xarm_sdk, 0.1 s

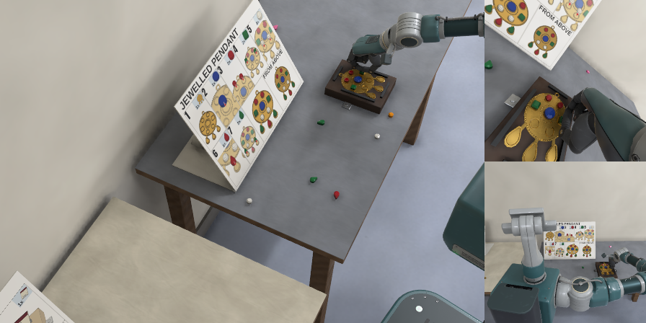R 572 -354 36, 1 0 -100, 99 14 1, 0, tips 17 40 105, 20 50 106, 6 44 65, -10 41 57, -21 40 52. Base. Camera -24 870 1471, 38 -44 -81, -78 -62 -3
arm.set_servo_cartesian([571.9, -353.8, 35.9, 179.6, -0.1, 97.9])
arm.set_gripper_position(0)
arm.move_thumb(17.2, 40.0, 104.7)
arm.move_index(19.6, 50.1, 105.8)
arm.move_middle(6.1, 44.1, 64.6)
arm.move_ring(-9.6, 41.1, 57.5)
arm.move_little(-21.3, 40.4, 52.0)
base.move(0.0, 0.0, 0.0)

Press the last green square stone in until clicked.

arm.set_servo_cartesian([571.2, -353.0, 36.6, 180.4, 0.1, 98.0])
arm.set_gripper_position(1)
arm.move_thumb(18.2, 36.0, 104.7)
arm.move_index(18.6, 58.1, 105.9)
arm.move_middle(6.1, 42.1, 68.6)
arm.move_ring(-9.6, 40.1, 61.5)
arm.move_little(-20.3, 38.4, 55.0)
